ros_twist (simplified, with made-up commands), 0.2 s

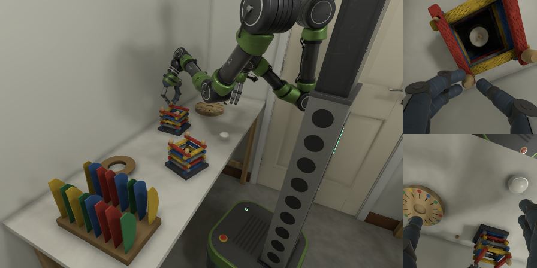R 345 -123 980, 25 1 -97, -57 81 -13, 126, tips 0 -76 145, 12 74 146, -12 75 146. L 620 56 917, 0 0 -100, 27 96 0, 16, tips 0 17 145, 12 -14 147, -12 -17 147. Base. Camera -204 877 1381, 52 -70 -50, -78 -62 5

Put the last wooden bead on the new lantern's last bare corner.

right_twist: {linear: {x: -0.007, y: -0.002, z: -0.008}, angular: {x: 0.00, y: 0.00, z: 0.00}}
right_gripper: {position: 0.126}
right_thumb: {thumb_x: 0.000, thumb_y: 0.000, thumb_z: 0.000}
right_index: {index_x: 0.000, index_y: 0.000, index_z: 0.000}
right_middle: {middle_x: 0.000, middle_y: 0.000, middle_z: 0.000}
left_twist: {linear: {x: -0.001, y: -0.002, z: 0.001}, angular: {x: 0.00, y: 0.00, z: 0.00}}
left_gripper: {position: 0.020}
left_thumb: {thumb_x: 0.000, thumb_y: 0.000, thumb_z: 0.000}
left_index: {index_x: 0.000, index_y: -0.013, index_z: 0.000}
left_middle: {middle_x: 0.000, middle_y: 0.000, middle_z: 0.000}
cmd_vel: {linear: {x: 0.000, y: 0.000}, angular: {z: 0.00}}
